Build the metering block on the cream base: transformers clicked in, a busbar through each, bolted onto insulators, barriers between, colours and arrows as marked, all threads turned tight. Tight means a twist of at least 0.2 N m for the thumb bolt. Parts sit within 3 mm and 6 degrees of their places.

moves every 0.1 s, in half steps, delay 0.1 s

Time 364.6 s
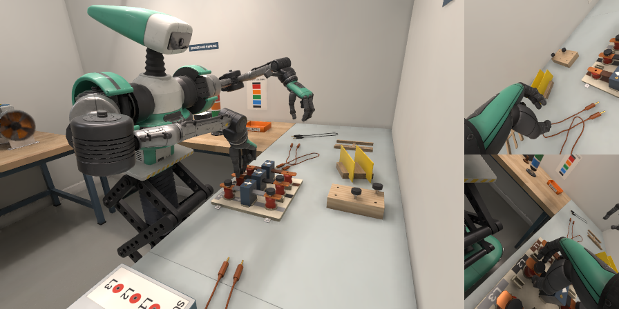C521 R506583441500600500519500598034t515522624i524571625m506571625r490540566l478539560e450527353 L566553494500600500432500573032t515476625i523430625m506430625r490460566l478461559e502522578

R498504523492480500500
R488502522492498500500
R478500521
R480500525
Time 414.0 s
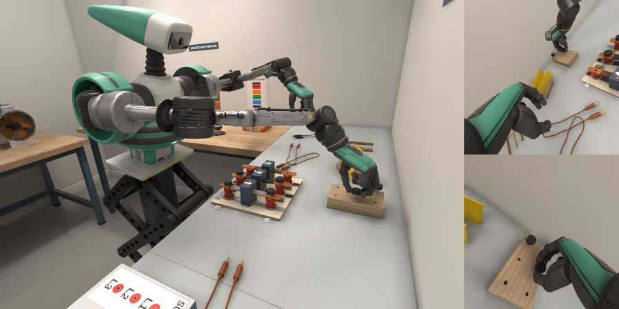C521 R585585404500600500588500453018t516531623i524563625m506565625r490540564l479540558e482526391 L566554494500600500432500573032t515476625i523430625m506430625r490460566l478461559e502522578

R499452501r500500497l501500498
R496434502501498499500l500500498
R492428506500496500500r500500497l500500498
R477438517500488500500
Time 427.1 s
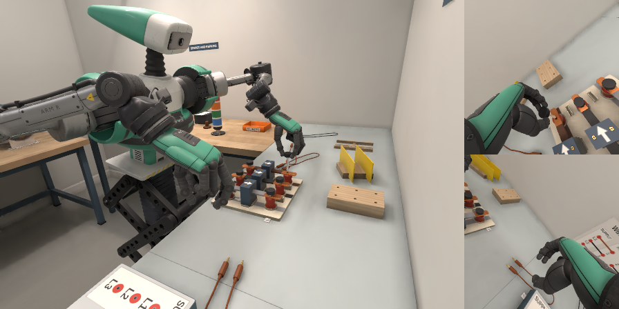C521 R491553348500600500599500488032t515523624i524571625m507571626r490540566l478539559e385522350 L546572443501600500411501546019t514470624i524436626m507436625r490457555l478458551e533515539

L499516501
L499510501
hold
hold
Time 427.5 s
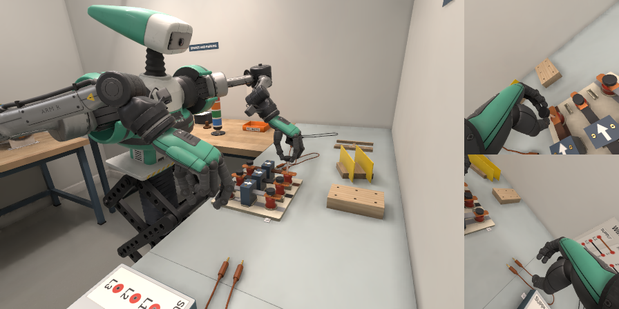C521 R491553348500600500599500488032t515523624i524571625m507571626r490540566l478539559e385522350 L546575444501600499411502546019t514470624i524436626m507436625r490457555l478458551e533516540

hold
L500512500
L501524501t503488496
L501534501
L500536500
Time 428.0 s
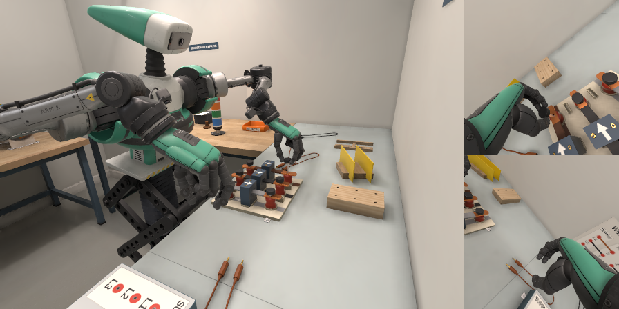C521 R491553348500600500599500488032t515523624i524571625m507571626r490540566l478539559e385522350 L546578444502600499411502546019t514470624i524436626m507436625r490457555l478458551e533517540

L497532500
L499522501499508499500e497502506
L500512500500546500500
L500504500501588501500t502486497i498510497m500505498e476488554
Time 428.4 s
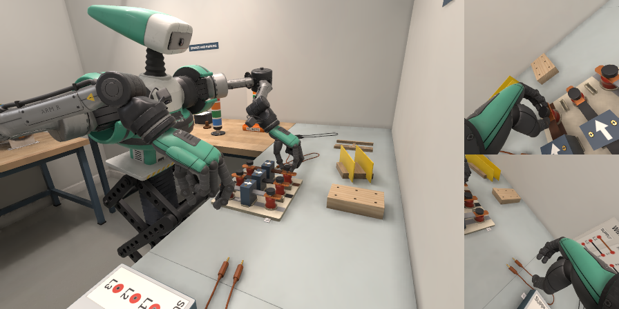C521 R491553348500600500599500488032t515523624i524571625m507571626r490540566l478539559e385522350 L546584444502600499412502548019t515470624i524436626m507437625r490457555l478458551e534520540

L499502501503600503500t502484496m500506498
L499502501501592501500t502483495i498511496
L499504501501584501500i498512496
L499502501500580503500
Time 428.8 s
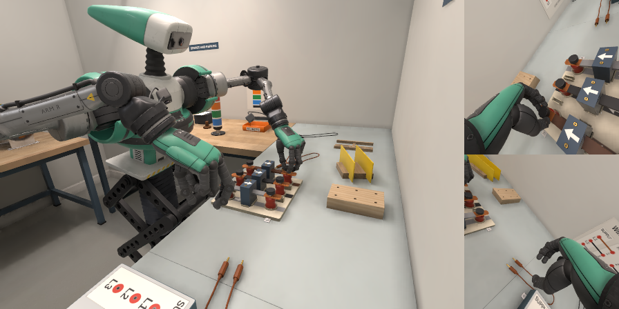C521 R491553348500600500599500488032t515523624i524571625m507571626r490540566l478539559e385522350 L546584444501600500455501589018t515469624i524436626m507437625r490457555l478458551e530518548

L497502500500580503500
L497502500500582500500e512530478
L497502500500592500500e518552462
L497504500501606501500
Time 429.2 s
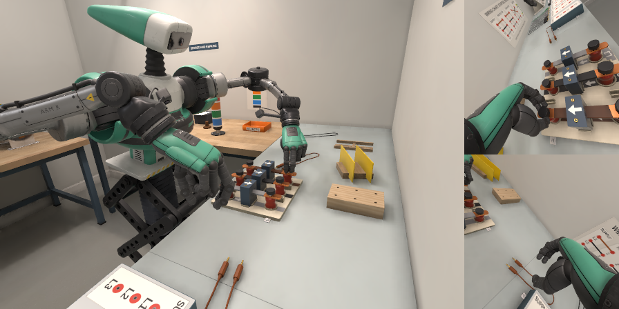C521 R491553348500600500599500488032t515523624i524571625m507571626r490540566l478539559e384522350 L546584443500600500510500600018t515469624i524436625m507437625r490457555l478458551e531520547

L496502502500588503500
L496502502499546501500
L496502502500514500500
hold
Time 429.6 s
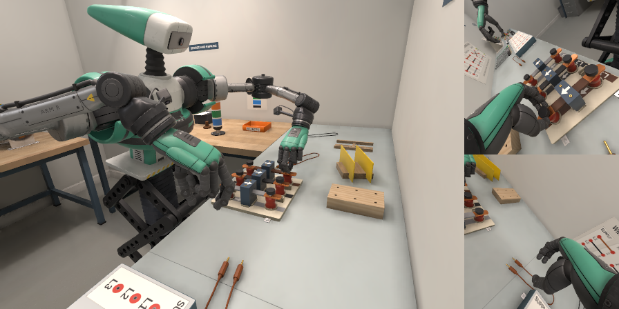C521 R491553347500600500599500488032t515523624i524571625m507571626r490540566l478539559e384522350 L547584443500600499560501580018t514470624i524436625m507437625r490457555l478458551e534527538

Lt503484495
Lt502492498i499505499m500503499
Lt501500500i500499500m500499500
Lt500501500
L497502503t500501500i500498500m500498500
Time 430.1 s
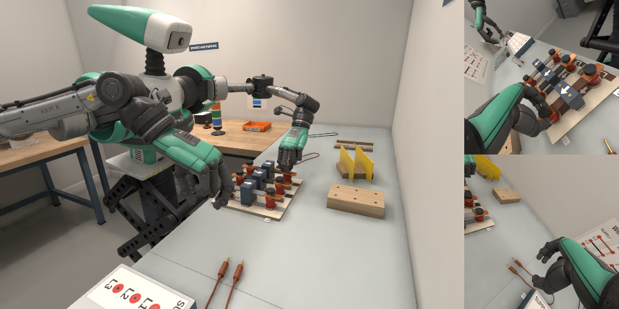C521 R491553348500600500599500488032t515523624i524571625m507571626r490540566l478539559e384522350 L546584443500600500561500579021t514471624i524435625m506436625r490457555l478458551e534527537

Lt500502500i500498500m500498500
Lt500503500i500496500m500497500
Lt501506500i500495500m500494500r500501502l500501501
Lt501505500r500502506l501502505
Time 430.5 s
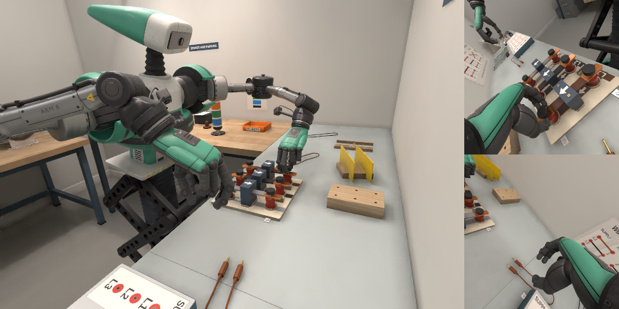C521 R491553348500600500599500488032t515523624i524571625m507571626r490540566l478539559e384522350 L546585444500600500561500579026t514474624i524432625m507433625r490457556l478458551e534527537

Lt501503500m500497500r500502504l500502504
Lr500502507l501502506
L500498500500472500500
L500496500500430500500r500501505l501500504
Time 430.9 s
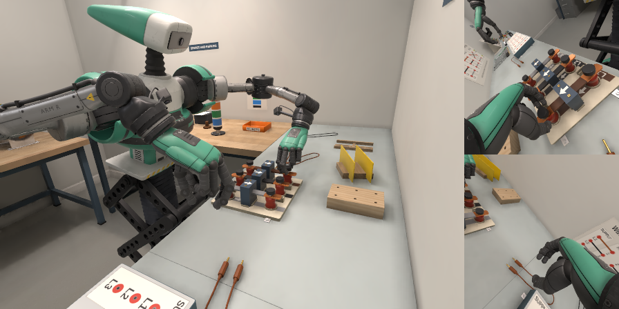C521 R491553348500600500599500488032t515523624i524571625m507571626r490540566l478539559e384522350 L546584443500600500560500580034t515478624i524429625m507429625r490460562l478461557e534527537

L500496500500404500500l500500502
L499496501500404500500
L497496500499410501500e485476532
L500498492500432500500
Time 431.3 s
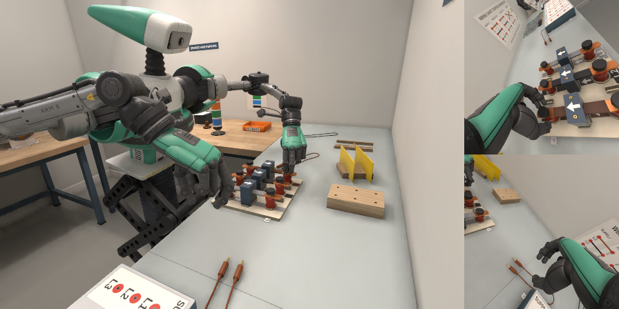C521 R491553348500600500599500488032t515523624i524571625m507571626r490540566l478539559e384522350 L546584444500600501502499600034t515478624i524429625m507429625r490460566l478461559e531525547

L503502481507464501500
L512506478510488501500
L520504483
L525500484
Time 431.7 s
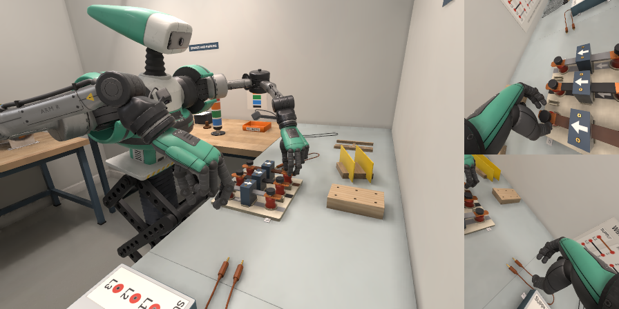C521 R491553348500600500599500488032t515523624i524571625m507571626r490540566l478539559e384522350 L547585441499600505478495597038t516482625i524429625m507429625r490460566l478461559e532522545

L523498480t499494499
L511498472t499492499
L497498468t500490499
L483498471t503489499
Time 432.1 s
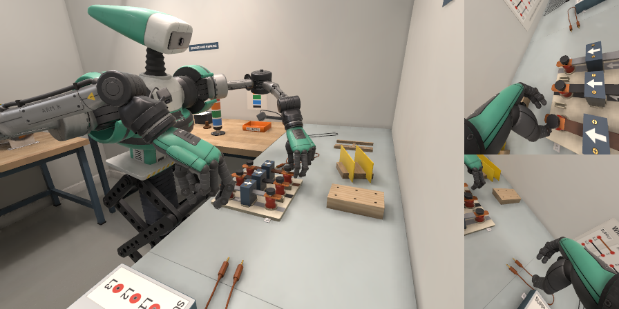C521 R491553348500600500599500488032t515523624i524571625m507571626r490540566l478539559e385522350 L551585437499600505478495597039t511483624i524429625m507429625r490460566l478461559e533522541

L472498480t507490499
L464500495t510493500
L465502509t510499501e496494510
L474502523t508505502
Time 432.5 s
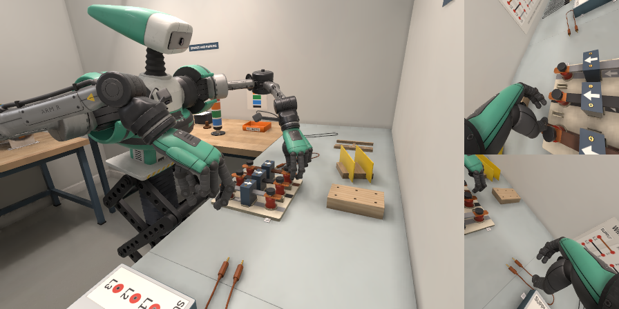C521 R491553347500600500599500488032t515523624i524571625m507571626r490540566l478539559e384522350 L547584433499600505479495598024t513468622i524429625m507429625r490460566l478461559e535522538

L488502532t505508502
L503502532t501509501
L516500527t498508501
L524498516t496506501
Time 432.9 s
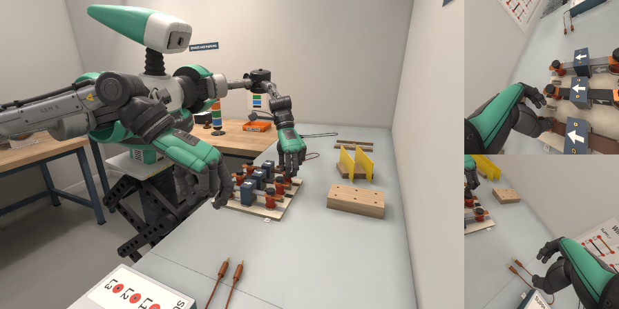C521 R491553348500600500599500488032t515523624i524571625m507571626r490540566l478539559e384522350 L545585439499600505478495597031t521475624i524429625m507429625r490460566l478461559e533522543

L531498504t493504500
L531500490t492501500
L524500479t492497499
L513500471t494493499
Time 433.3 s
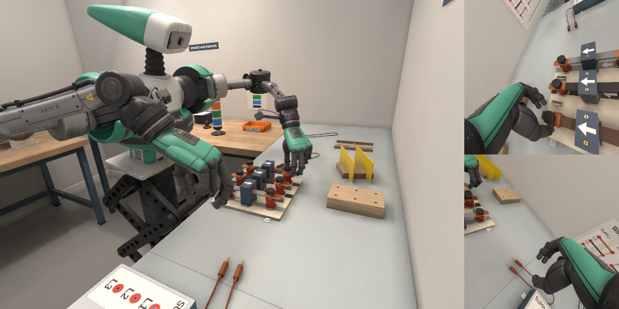C521 R491553348500600500599500488032t515523624i524571625m507571626r490540566l478539559e384522350 L550585440499600505478495597041t515485625i524429625m507429625r490460566l478461559e532522543

L497498468t498491499
L482498473t501492499
L471498482t505493500
L467500495t508495500
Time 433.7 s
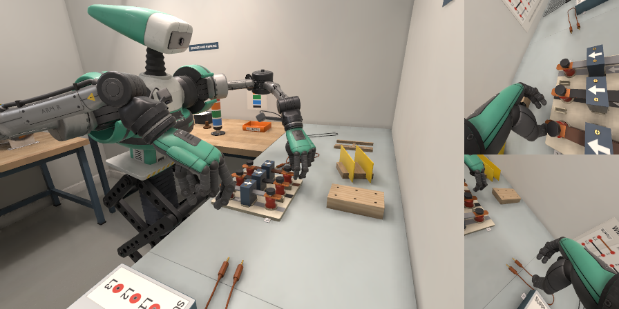C521 R491553348500600500599500488032t515523624i524571625m507571626r490540566l478539559e385522350 L550585434499600505478495597033t506477623i524429625m507429625r490460566l478461559e534522538

L464500508t511499501e496492510
L473502521t512505502
L485504532t510510503
L502504534t505512503
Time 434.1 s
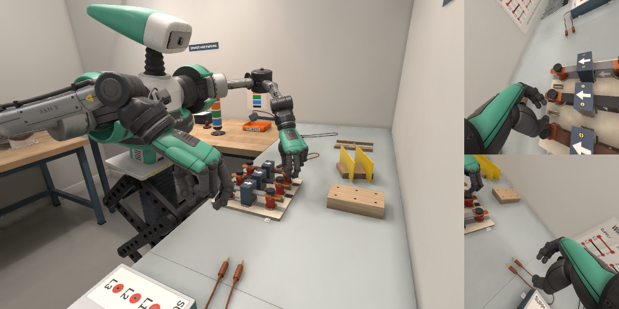C521 R490553347500600500599500488032t515523624i524571625m507571626r490540566l478539559e384522350 L544584435499600505478495598023t518467623i524429625m507429625r490460566l478461559e534521539

L516502530t500513502
L525500517t497509501
L530500503t495506500
L526500489t494502500
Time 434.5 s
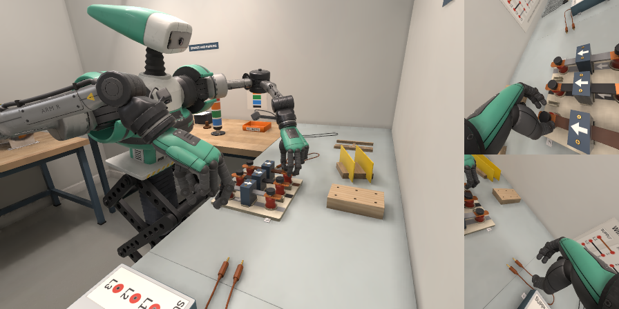C521 R491553348500600500599500488032t515523624i524571625m507571626r490540566l478539559e384522350 L547585441499600505478495597039t521482625i524429625m507429625r490460566l478461559e532522544

L520498478t494498499
L510498474t496494499
L497500470t498491499
L483500474t501490499
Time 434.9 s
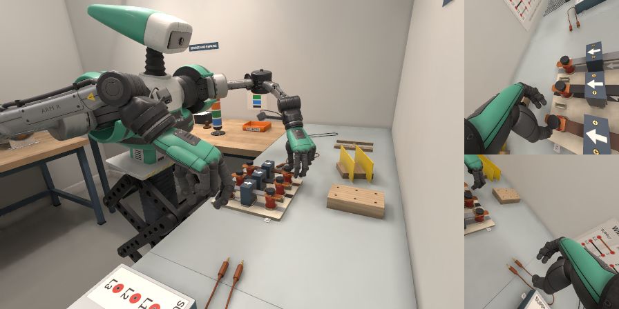C521 R491553348500600500599500488032t515523624i524571625m507571626r490540566l478539559e385522350 L551585437499600505478495597042t511486624i524429625m507429625r490460566l478461559e533522541

L471498482t505489499
L464498492t509490500
L461500505t514493501
L469502520t515500502
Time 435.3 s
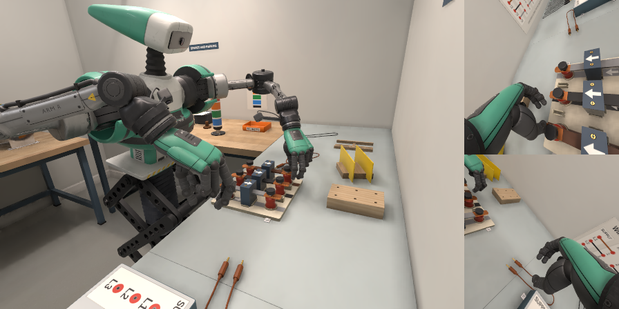C521 R491553348500600500599500488032t515523624i524571625m507571626r490540566l478539559e385522350 L547584434499600504479495598026t507470622i524429625m507429625r490460566l478461559e534522538

L483504533t511507502e490494526
L499504534t506510502
L514504529t501511502
L525500517t497508501
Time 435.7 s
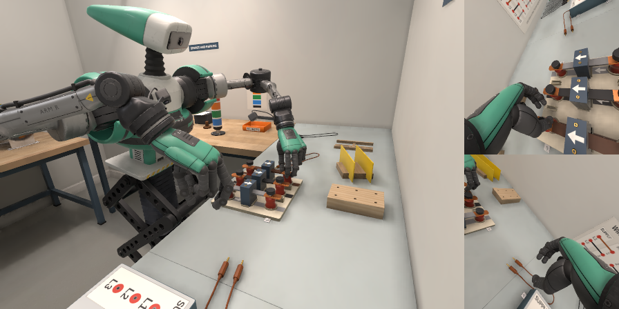C521 R490553348500600500599500488032t515523624i524571625m507571626r490540566l478539559e384522350 L545585439499600505478495597030t523474624i524429625m507429625r490460566l478461559e533521542

L530498505t493505500
L528498490t491501500
L523498478t491497500
L511500470t494494499
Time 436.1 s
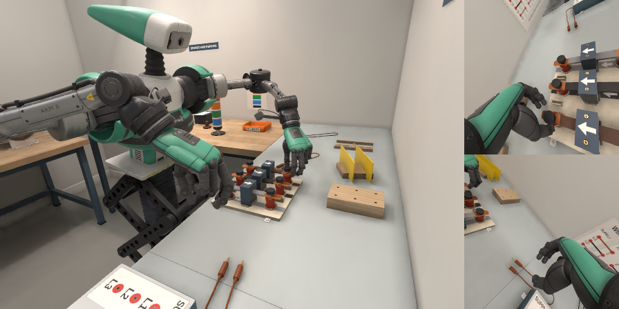C521 R491553348500600500599500488032t515523624i524571625m507571626r490540566l478539559e384522350 L550585440499600505478495597042t517486625i524429625m507429625r490460566l478461559e532522543

L498500469t496490499
L483498471t500489499
L472498480t504490499
L466498493t508492500
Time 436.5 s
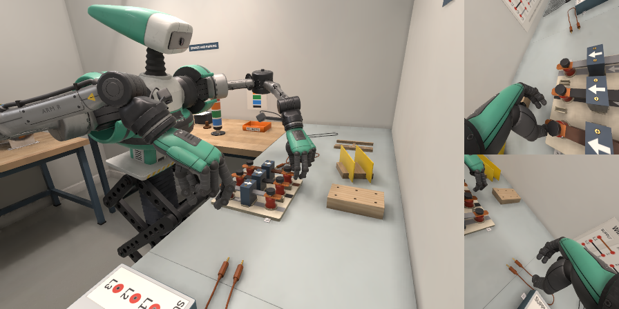C521 R491553348500600500599500488032t515523624i524571625m507571626r490540566l478539559e385522350 L550585434499600505478495597035t506478624i524429625m507429625r490460566l478461559e534522538

L464500508t511497501
L470502521t511503502
L485504532t508508502
L499504534t504511502
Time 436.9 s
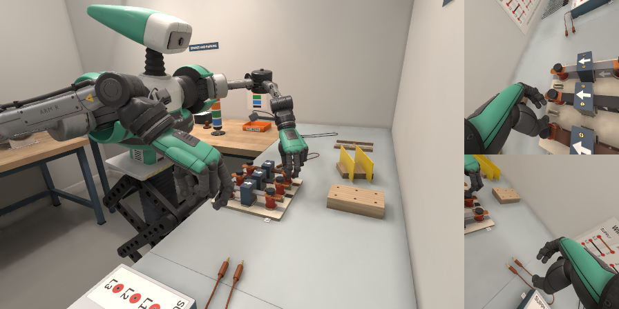C521 R490553347500600500599500488032t515523624i524571625m507571626r490540566l478539559e384522350 L544584435499600505478495598023t517467623i524429625m507429625r490460566l478461559e534522539

L512504535t500513502
L514502532497500500500t496512501e487496529
L509496526493500499500t494508500
L502494518490500499500t495502500
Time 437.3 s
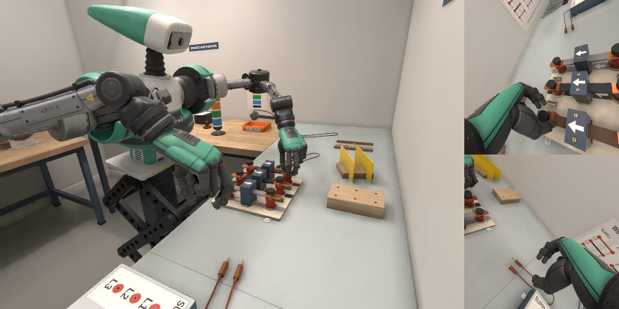C521 R491553348500600500599500488032t515523624i524571625m507571626r490540566l478539559e384522350 L546585442499600503478497597036t519480625i524429625m507429625r490460566l478461559e531522546

Lt497498500
Lt498496500
hold
hold
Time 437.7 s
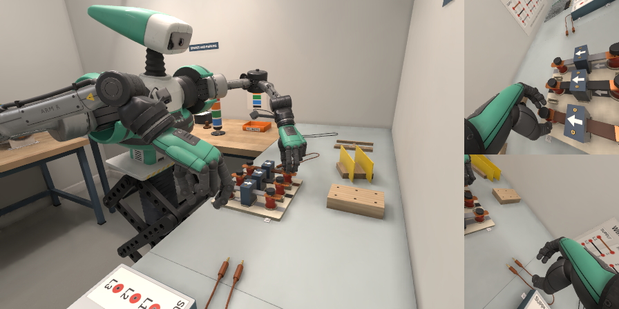C521 R491553348500600500599500488032t515523624i524571625m507571626r490540566l478539559e385522350 L546584444500600499478500598035t515479625i524429625m507429625r490460566l478461559e529522550

L502502489507500501500
L506504478511500502500
L516502476
L525502484
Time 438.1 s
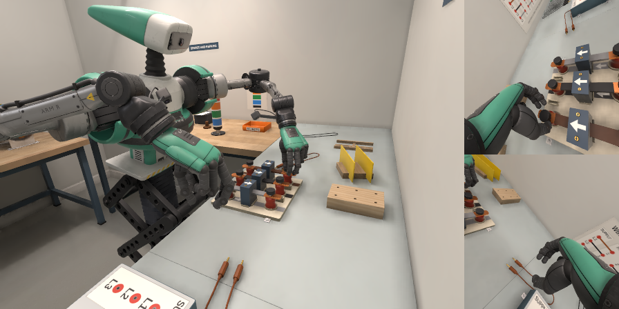C521 R491553348500600500599500488032t515523624i524571625m507571626r490540566l478539559e385522350 L547585441498600505478495597036t515480625i524429625m507429625r490460566l478461559e531521546

L525500484
L517500475t499493499
L504498469t500491499
L491498468t502490499
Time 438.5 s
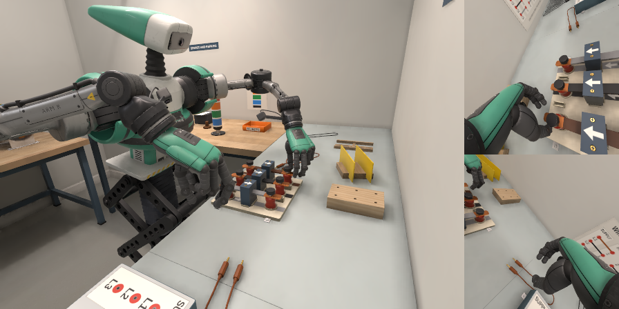C521 R491553348500600500599500488032t515523624i524571625m507571626r490540566l478539559e385522350 L551585438498600505478495597040t512484625i524429625m507429625r490460566l478461559e533522541

L476496476t505489499
L467498486t508491499
L463498502t510496500
L470502516t509502501
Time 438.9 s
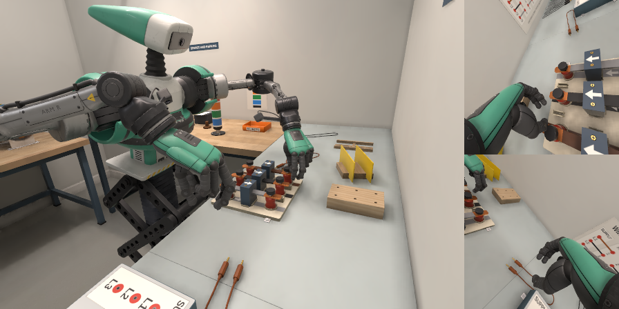C521 R491553348500600500599500488032t515523624i524571625m507571626r490540566l478539559e385522350 L547584433499600505479495598025t512469622i524429625m507429625r490460566l478461559e535522538

L483502528t506506502
L496500531t503507502
L510500528t500508501
L521500522t497508501e492494517
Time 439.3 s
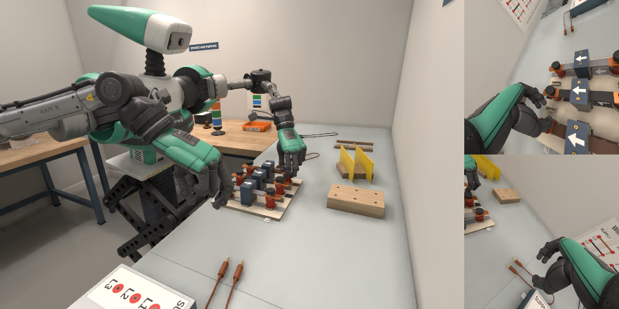C521 R491553348500600500599500488032t515523624i524571625m507571626r490540566l478539559e384522350 L544585438499600505478495597029t521473624i524429625m507429625r490460566l478461559e533522542

L530500511t494506500
L533498500t491504500
L527500484t490500500
L518498474t491495500
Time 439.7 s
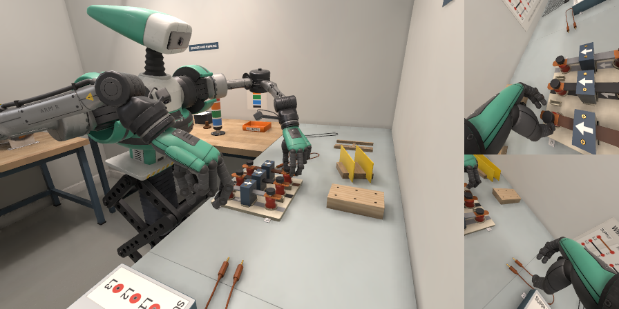C521 R490553348500600500599500488032t515523624i524571625m507571626r490540566l478539559e384522350 L549585440498600505478495597041t518485625i524429625m507429625r490460566l478461559e532521544

L505498467t495492499
L491498468t499491499
L478498477t503492499
L470496489t506493500
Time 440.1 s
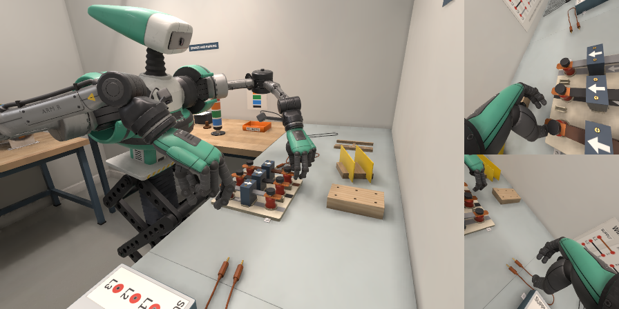C521 R491553348500600500599500488032t515523624i524571625m507571626r490540566l478539559e385522350 L550585435499600505478495597036t506480624i524429625m507429625r490460566l478461559e534521539

L466498502t510495501
L467500513t512501501
L477502525t512507502
L492502533t508511502
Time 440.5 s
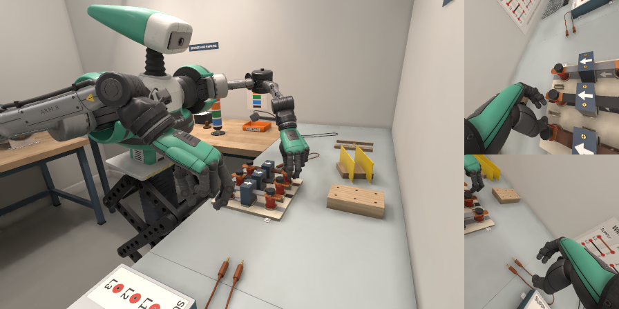C521 R491553347500600500599500488032t515523624i524571625m507571626r490540566l478539559e384522350 L545584435499600505479495598023t515467622i524429625m507429625r490460566l478461559e534521539

L506502535t503512502
L514502532t498512502
L513500528496500499500t497508501
L505498521491496498500t496502500
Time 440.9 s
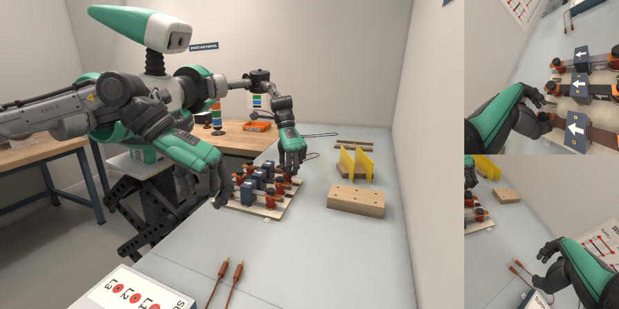C521 R491553348500600500599500488032t515523624i524571625m507571626r490540566l478539559e384522350 L546585441499600504478495597036t520480625i524429625m507429625r490460566l478461559e532522545

L499498513491468498500t496498500
L497498506496436499500t496496500
L497500500500414500500
L499500499500402500500
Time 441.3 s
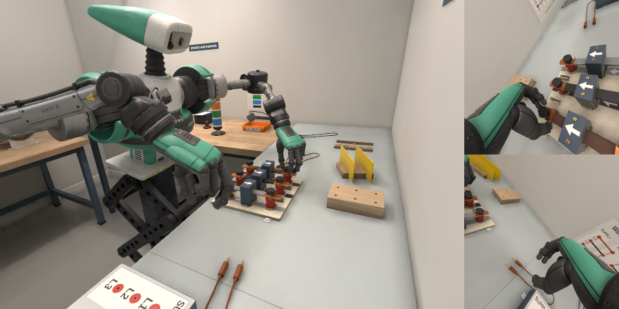C521 R491553348500600500599500488032t515523624i524571625m507571626r490540566l478539559e385522350 L546584444500600500451500587035t515479625i524429625m507429625r490460566l478461559e530523549

L500500497500390500500e529504435
L501498499500384500500
L500496497501380499500
L500500497501380499500e526512384
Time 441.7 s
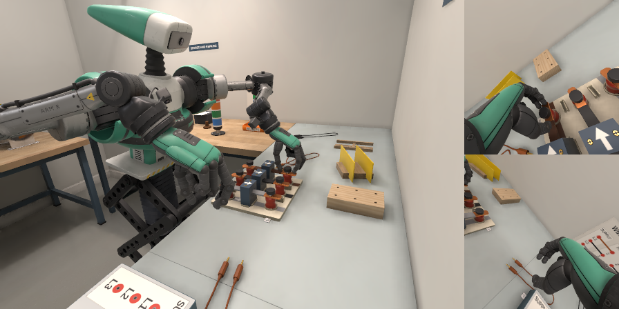C521 R491553348500600500599500488032t515523624i524571625m507571626r490540566l478539559e384522350 L546584444499600499404499529034t515478625i524429625m507429625r490460566l478461559e534524538

L499500499501380501500e516506380
L499500499503380503500e508474383
L497500500504380501500e498442388
L500498500503380500500e489424399
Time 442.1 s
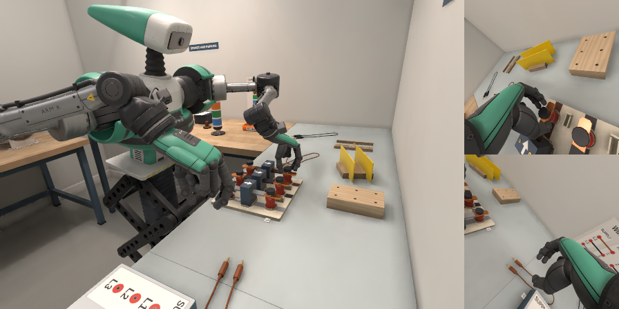C521 R491553348500600500599500488032t515523624i524571625m507571626r490540566l478539559e385522350 L546585443499600499415499447034t515478625i524429625m507429625r490460566l478461559e538524515

L500496500503390500500e481426416
L500496500501430501500
hold
L499500501
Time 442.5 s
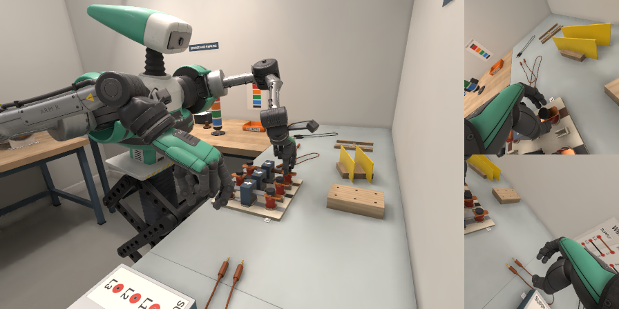C521 R491553348500600500599500488032t515523624i524571625m507571626r490540566l478539559e384522350 L546584443500600500462500408034t515478625i524429625m507429625r490460566l478461559e535512499

L499500501500500500500
hold
hold
L499498499t500495500i500504500m500504500e498494496
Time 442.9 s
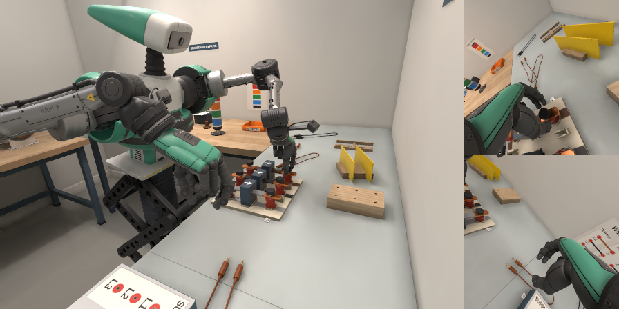C521 R491553348500600500599500488032t515523624i524571625m507571626r490540566l478539559e384522350 L546585443500600500462500408034t515478625i524429625m507429625r490460566l478461559e535512499

Lt500493500i500509500m500509500e497488495
Li500505500m500510500
Lt500494500i499506500m500505500
L500500500t500497499i499502499m500500499
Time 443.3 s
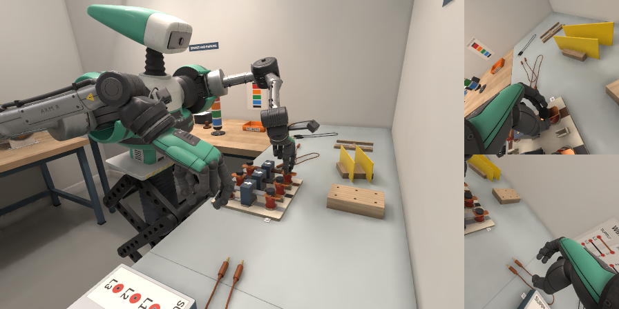C521 R491553348500600500599500488032t515523624i524571625m507571626r490540566l478539559e384522350 L546584443500600500462500408022t515472625i524435626m507436626r490460566l478461559e535511499

Lt502481494i498510497m499507496r500499498l501500499
Lt504467486i498516494m499515493r500500497l501500497
Lt505460480i497521492m499519491
L500498500500510500500r500500497l501500497e497484500
L501498501500548500500i496521492m499519491r500500497l501500497e497466516
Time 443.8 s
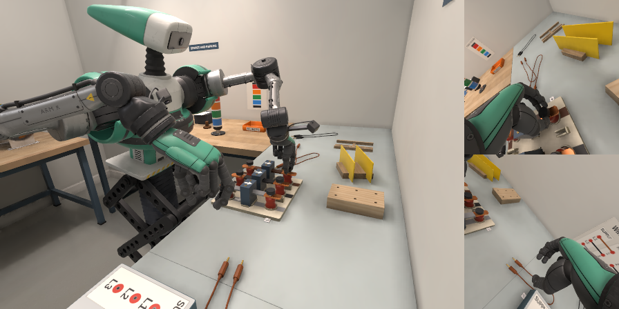C521 R491553348500600500599500488032t515523624i524571625m507571626r490540566l478539559e384522350 L546585443500600500462500408017t515469624i524437625m506437625r490460563l479461557e535511498

L501498501500588500500t505462481
L500498503500608500500r500500497l500500498
L500498503500612500500t505464483i497520492m499517492l500500498
L501498501500612500500t504467485i497518493m499516493r500499497
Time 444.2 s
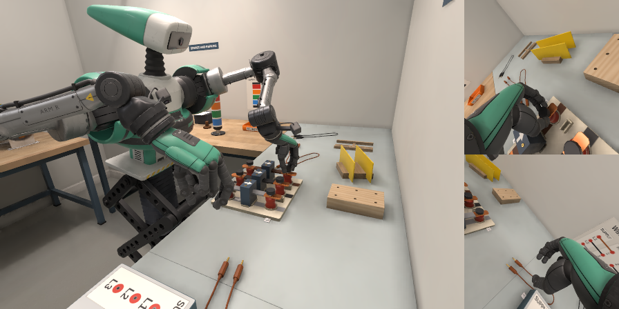C521 R491553348500600500599500488032t515523624i524571625m507571626r490540566l478539559e384522350 L546585443500600500422500438017t515469624i524437625m507438625r491460560l479461554e535505505

L501498501500612500500t503470487i498517494m499514494l500499498
L501498501500610500500t502472489i498515495m499513495e490492604
L500498500500610500500t501473489m499512495r499499499
L500498500500612500500t500474490i497514495m499511495l500499499
